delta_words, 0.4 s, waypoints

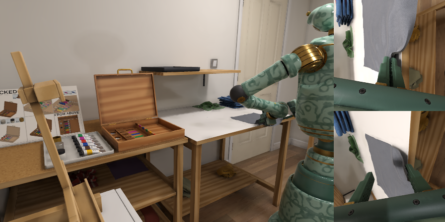R 803 350 1395, -60 54 59, 39 84 -37, 65. L 613 370 1282, -9 55 83, 6 84 -54, 3. Base. Camera 397, 0 23 97, 100 0 0

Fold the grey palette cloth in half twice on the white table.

R right 3 down 4 near 2 close 10 L open 1 B500500500
